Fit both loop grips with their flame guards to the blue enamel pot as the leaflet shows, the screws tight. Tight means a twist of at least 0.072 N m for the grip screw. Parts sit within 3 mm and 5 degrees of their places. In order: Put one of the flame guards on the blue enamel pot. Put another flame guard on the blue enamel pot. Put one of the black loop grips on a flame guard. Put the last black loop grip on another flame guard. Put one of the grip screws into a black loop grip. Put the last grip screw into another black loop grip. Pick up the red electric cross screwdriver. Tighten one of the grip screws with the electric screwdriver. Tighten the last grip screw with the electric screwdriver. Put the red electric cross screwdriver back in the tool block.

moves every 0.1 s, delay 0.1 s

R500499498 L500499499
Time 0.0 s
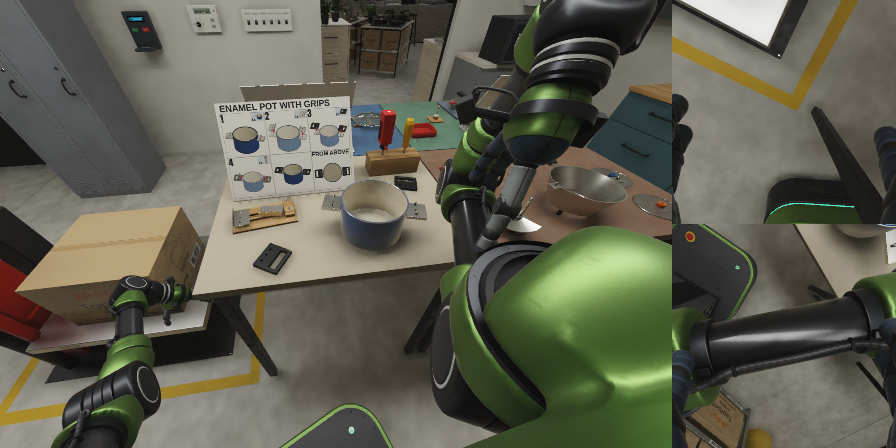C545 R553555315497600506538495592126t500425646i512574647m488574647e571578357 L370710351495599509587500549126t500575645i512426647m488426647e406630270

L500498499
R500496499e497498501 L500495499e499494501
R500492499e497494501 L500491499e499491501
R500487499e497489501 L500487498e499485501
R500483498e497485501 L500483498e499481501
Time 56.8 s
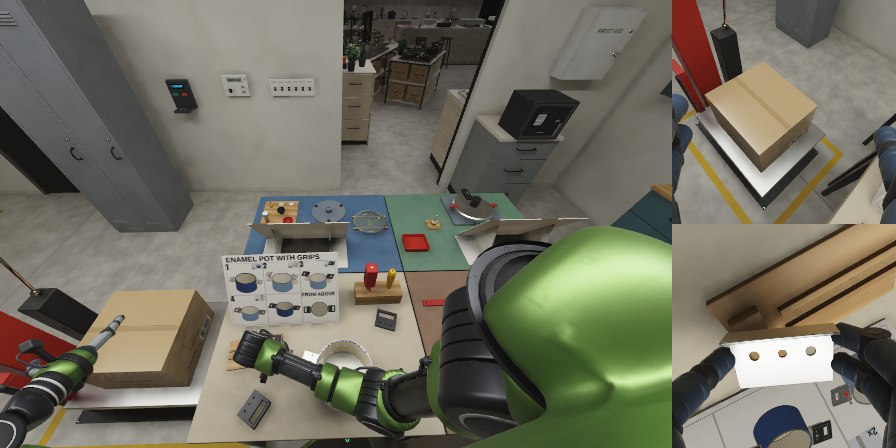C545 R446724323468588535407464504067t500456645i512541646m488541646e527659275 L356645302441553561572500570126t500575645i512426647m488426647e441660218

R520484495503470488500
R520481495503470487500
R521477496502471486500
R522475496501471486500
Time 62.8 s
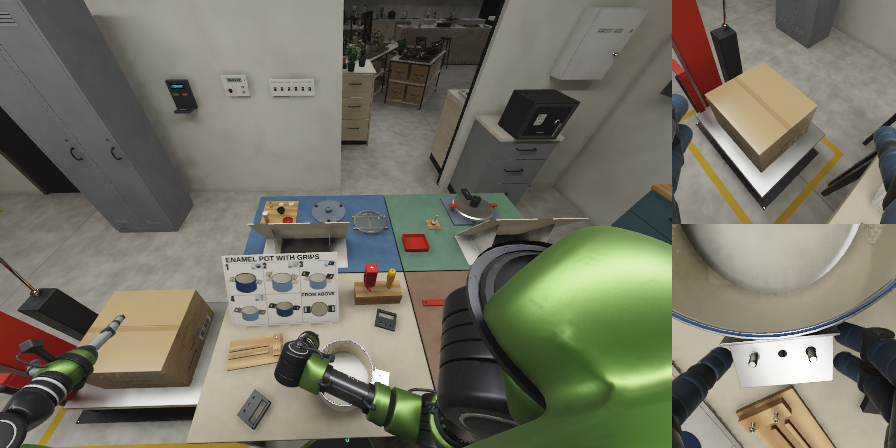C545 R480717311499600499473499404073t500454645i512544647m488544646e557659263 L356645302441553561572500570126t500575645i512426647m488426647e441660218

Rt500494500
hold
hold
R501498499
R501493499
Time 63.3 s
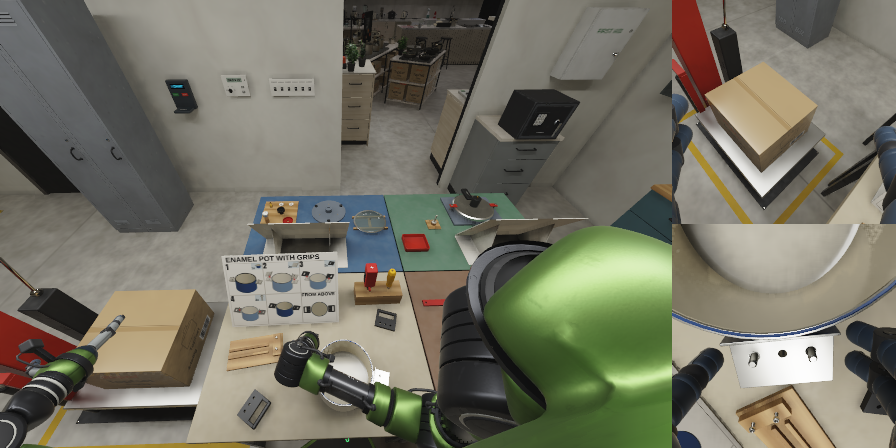C545 R480717311499600499473499404087t500447645i512552647m488552646e557659263 L356645302441553561572500570126t500575645i512426647m488426647e441660218

R501485499
R501477499
R501472499500500499500
R501473499
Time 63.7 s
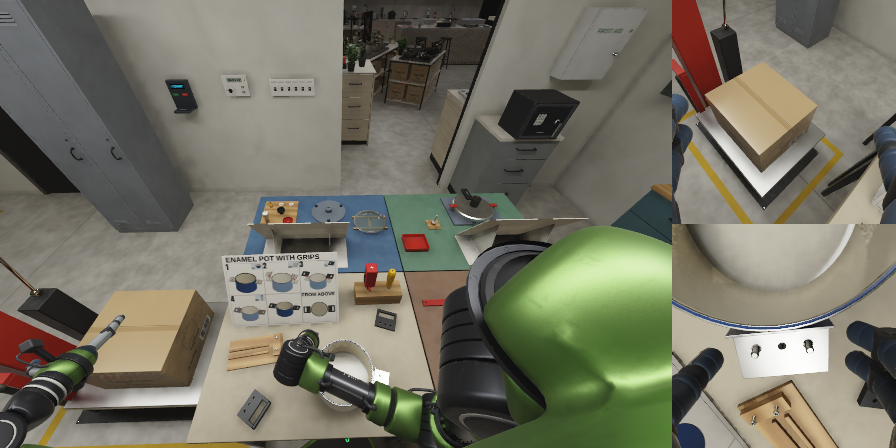C545 R480712311499600499473499404087t500447645i512552647m488552646e557659263 L356645302441553561572500570126t500575645i512426647m488426647e441660218

R500478499
R500486500
hold
hold
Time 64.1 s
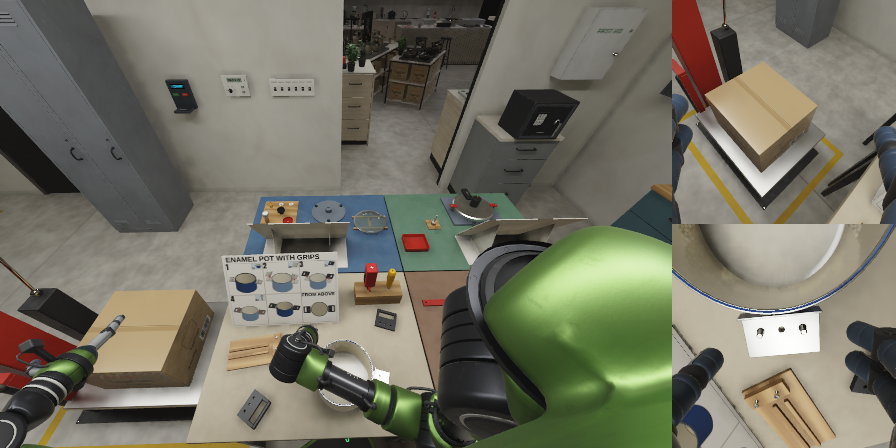C545 R480705311500600499473499404087t500447645i512552647m488552646e556660264 L356645302441553561572500570126t500575645i512426647m488426647e441660218

hold
R495501494505501500500t500496500i500504500m500504500
R487503490509501500500
R474506485513500500500
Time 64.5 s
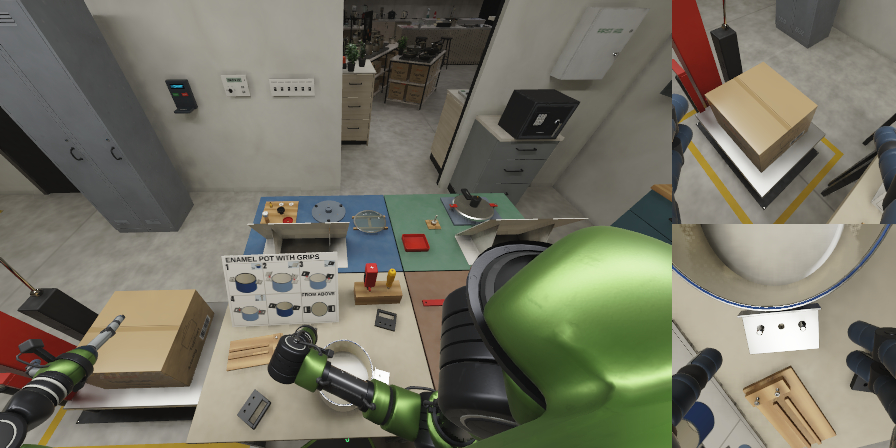C545 R479704311500600502472502404091t500445645i512554647m488554647e555660264 L356645302441553561572500570126t500575645i512426647m488426647e441660218

R463510483513500501500
R454515483509500502500i500501500
R448520484504500503500
R447524484498501502500
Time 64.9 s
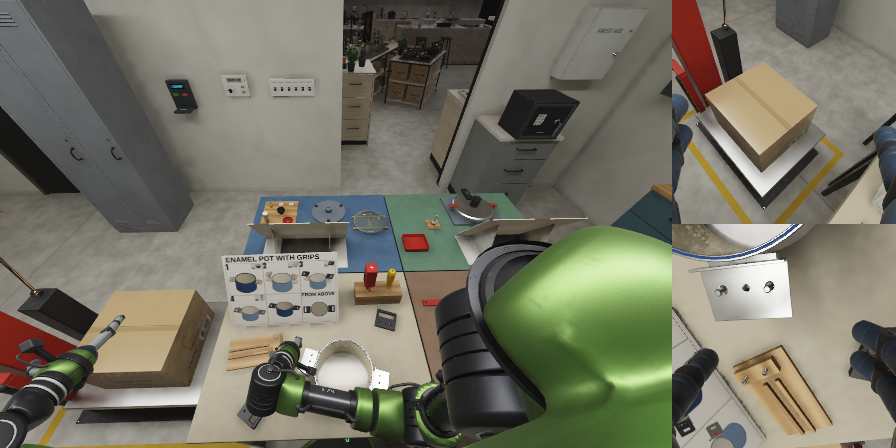C545 R466708306499599515472515405095t500443645i512555647m488555647e549660268 L356645302441553561572500570126t500575645i512426647m488426647e440660218

R448527482494503502500
R452527477492507501500
R456526471491510501500
R462520466491513500500
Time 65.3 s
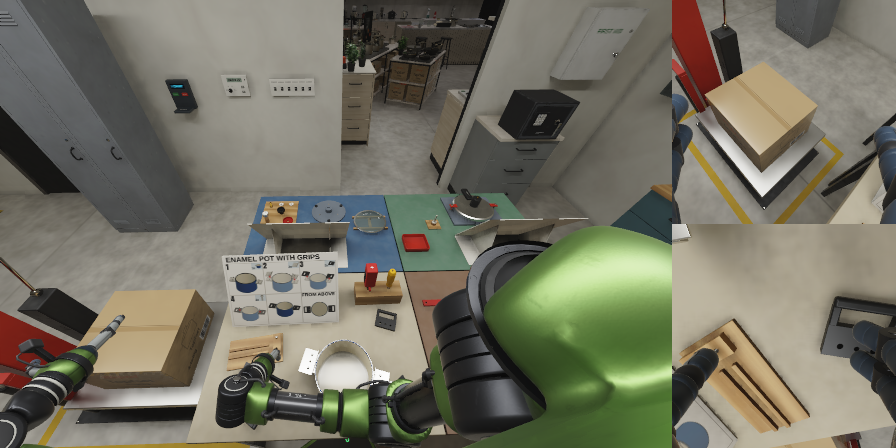C545 R448718299499600510467509406095t500443645i512556647m488555647e532660270 L356646302441553561572500570126t500575645i512426647m488426647e441660218

R467514465492514500500
R475506469494513499500
R483502476496510499500
R491500486498506499500
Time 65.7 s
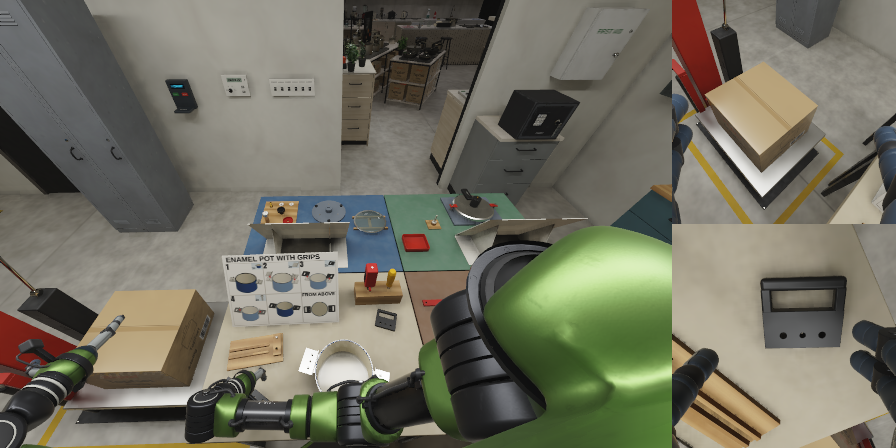C545 R437723288500600502452501412095t500443645i512556647m488555647e516656269 L357646302441553561572500570126t500575645i512426647m488426647e441660218

R497499494499503500500
hold
hold
hold
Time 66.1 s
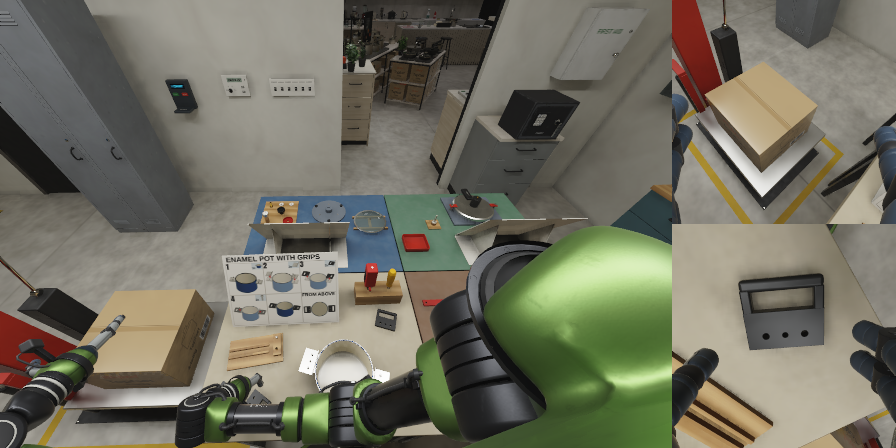C545 R435723285501600500449500414095t500443645i512556647m488555647e511655269 L357646302441553561572500570126t500575645i512426647m488426647e441660218

hold
hold
R502507499
R502514499
R502523499
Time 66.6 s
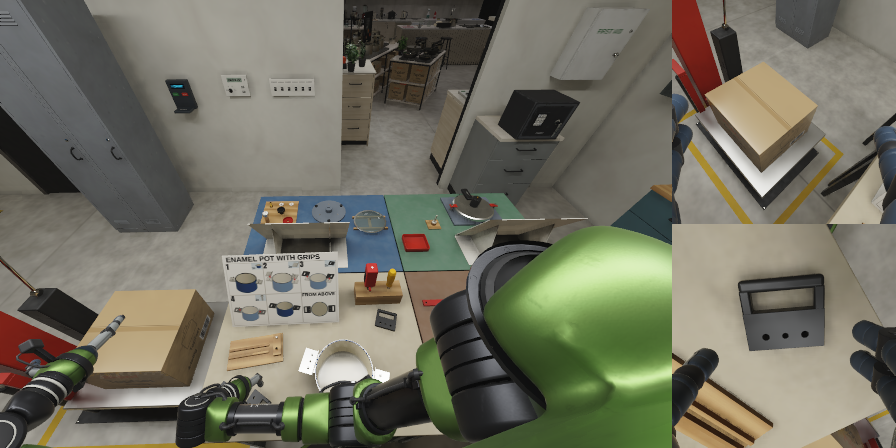C545 R435724285500600500449500414095t500443645i512556647m488555647e511655269 L356646302441553561572500570126t500575645i512426647m488426647e441660218

R502527499500501501500
R502527500
R502523500
R501517500
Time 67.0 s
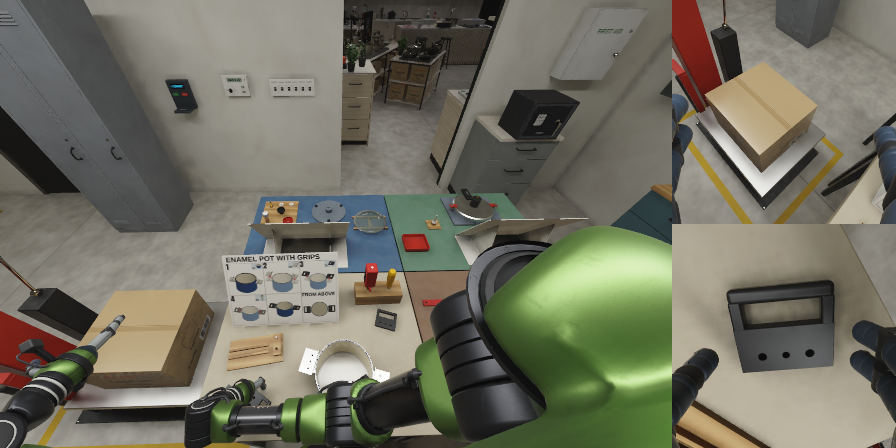C545 R435733285500600500448500414095t500443645i512556647m488555647e510654269 L356646302441553561572500570126t500575645i512426647m488426647e441660218

R501513499
hold
hold
hold
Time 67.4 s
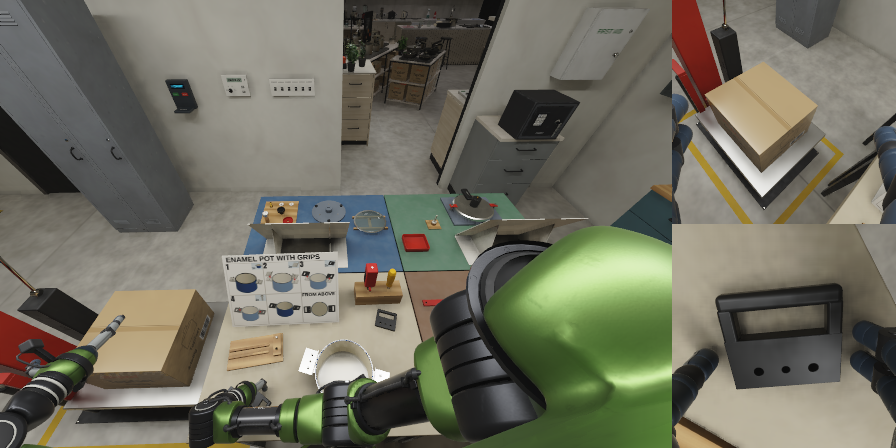C545 R435738285500600500448500414095t500443645i512556647m488555647e508654269 L357646302441553561572500570126t500575645i512426647m488426647e441660218

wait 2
Rt500505500i500496500m500496500
Ri500495500m500495500
Rt500506500i500495500m500495500
Rt500505500i500495500m500495500
Rt500506500i500495500m500495500
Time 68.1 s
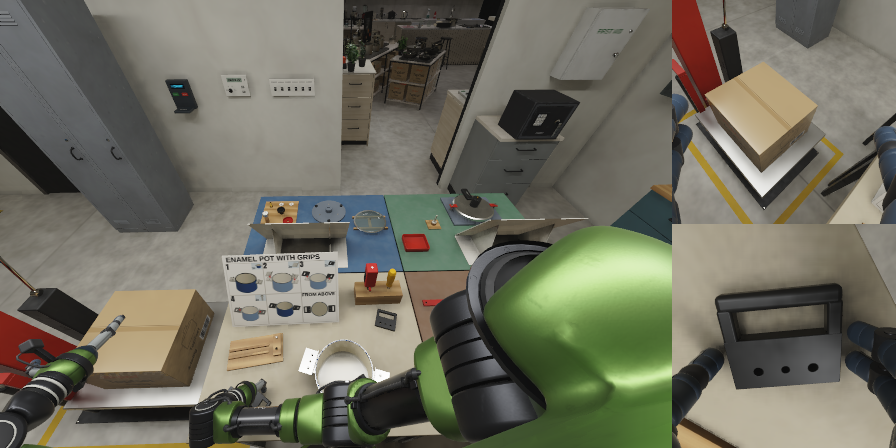C545 R435737285500600500448500414086t500448645i512551647m488551646e508654269 L357646302441553561572500570126t500575645i512426647m488426647e441660218

Rt500506500i500495500m500495500
Rt500505500i500495500m500495500
Rt500501500i500499500m500499500
Rt500508500i500495500m500494500
Rt500515499i500490500m500489500
Rt500519498i500486499m500486499
Rt500517498
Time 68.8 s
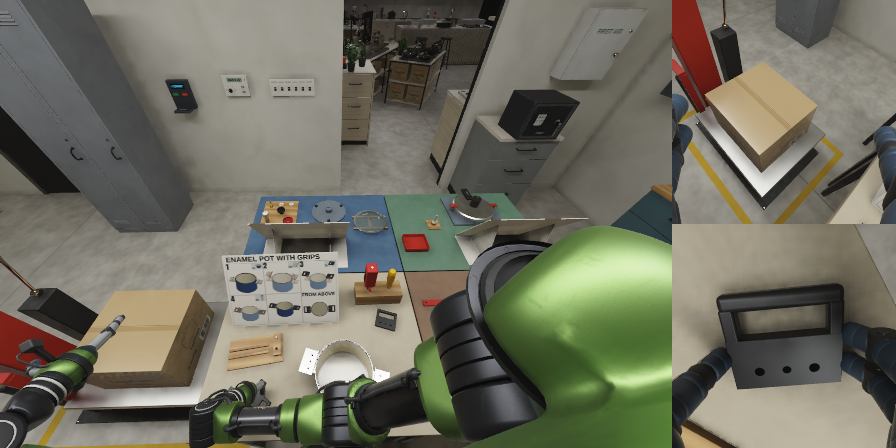C545 R435738285500600500448500414075t500455645i512547647m488547646e508654269 L357646302441553561572500570126t500575645i512426647m488426647e441660218

Rt500518498i500484499m500484499
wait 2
R501490500
R502480500500499500500
R505467498501494499500
R509461496502487498500
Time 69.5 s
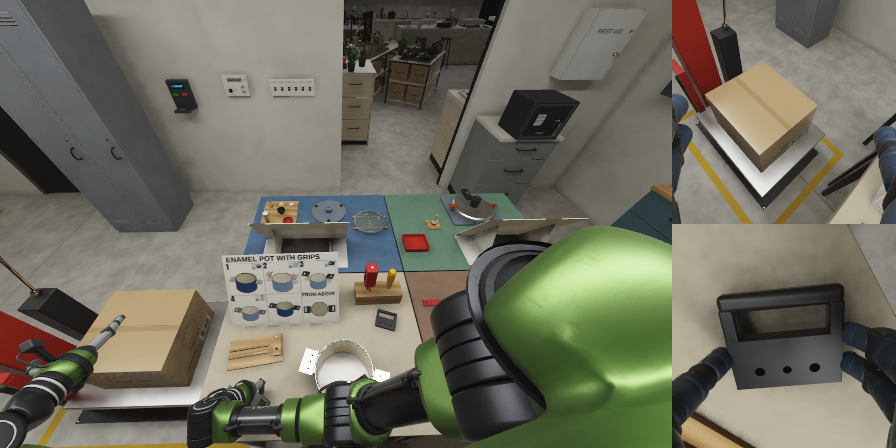C545 R435734285500600500449500414074t500455645i512547647m488547646e509654269 L357646302441553561572500570126t500575645i512426647m488426647e441660218

R515463494504479498500
R522469494505474497500
R534473498506473498500
R544472503506476499500
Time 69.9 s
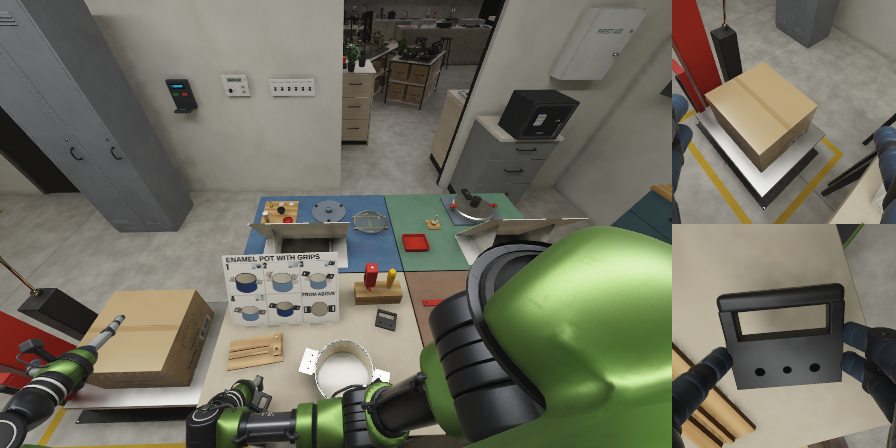C545 R441722284502600505471505404074t500455645i512547647m488547646e519657268 L357646302441553561572500570126t500575645i512426647m488426647e441660218

R552470509503484503500
R556467511500493506500
R557465511497500507500
R556464510496504507500
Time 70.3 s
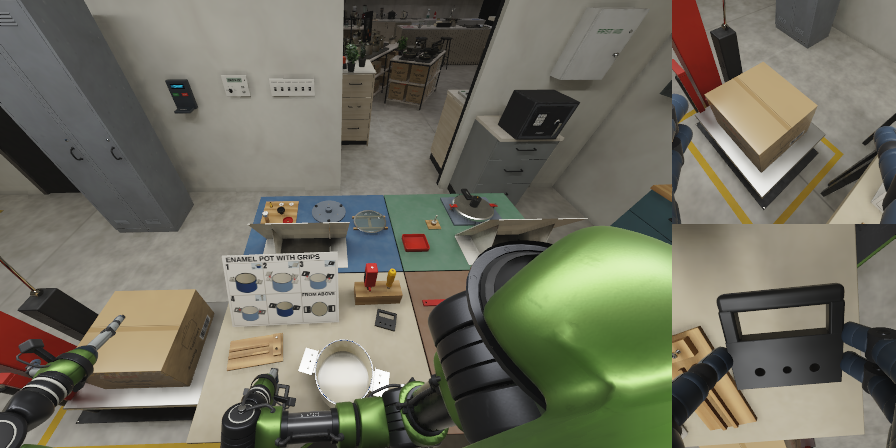C545 R457711286497600508488507401074t500455645i512547647m488547646e540660268 L356646302441553561572500569126t500575645i512426647m488426647e441660218

R556464510495504506500
R556466510496503505500
R557471512497502503500
R558476515
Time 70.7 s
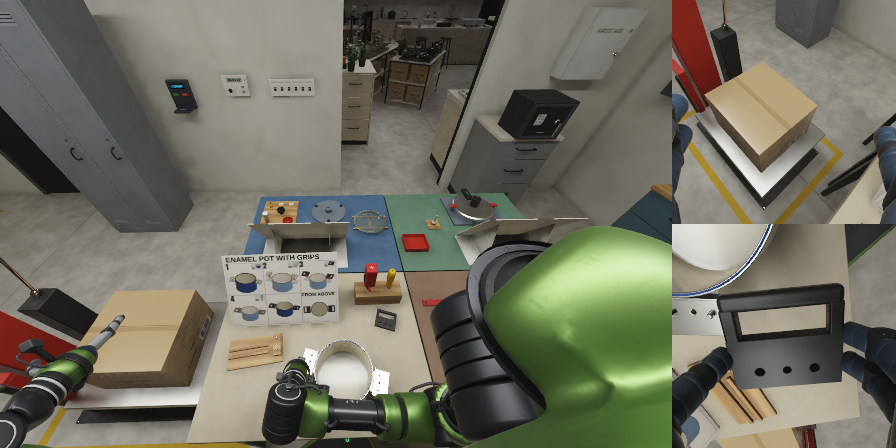C545 R476699290490599503484501401074t500455645i512547647m488547646e562659268 L356646302441553561572500570126t500575645i512426647m488426647e441660218

R560484518500501499500
R561491519501501498500
R563499518501502496500
R563504515501503495500
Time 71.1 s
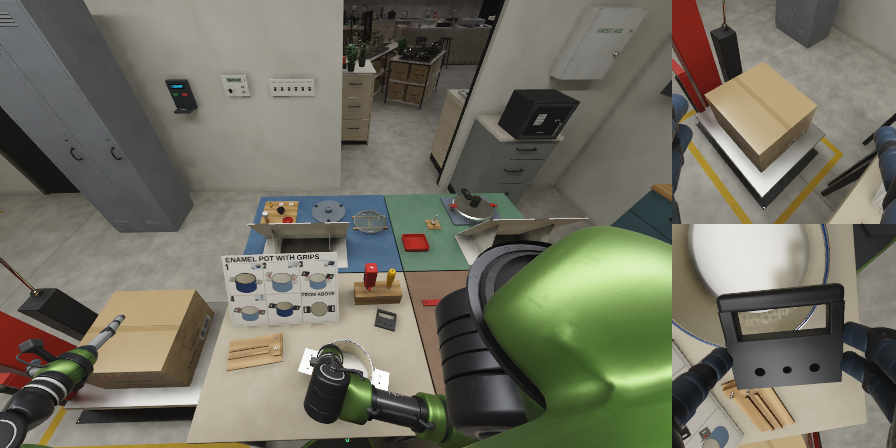C545 R497693296490599502483500401074t500455645i512547647m488547646e581653262 L356645302441553561572500570126t500575645i512426647m488426647e440660218

R563509510500504495500
R562512504500505495500
R559513498499505496500
R554513494499505496500
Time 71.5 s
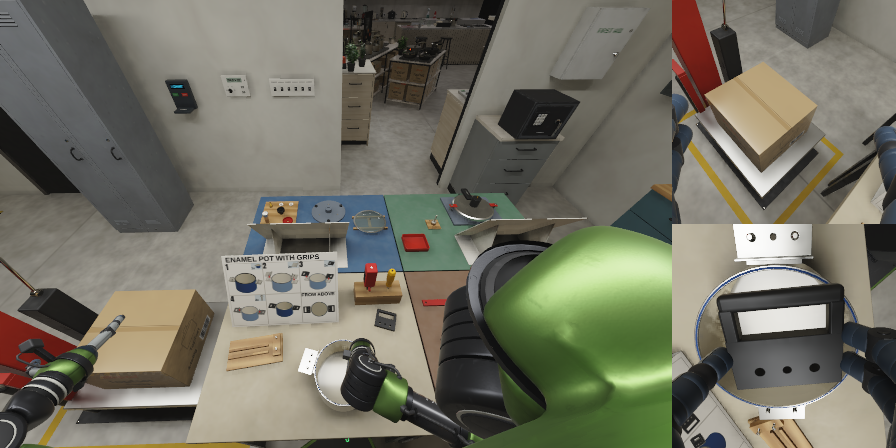C545 R518697299496600502478501402074t500455645i512547647m488547646e594643247 L356645302441553561572500570126t500575645i512426647m488426647e440660218

R543510493499504497500
R532508493499503498500
R518504496
R508502498500501499500
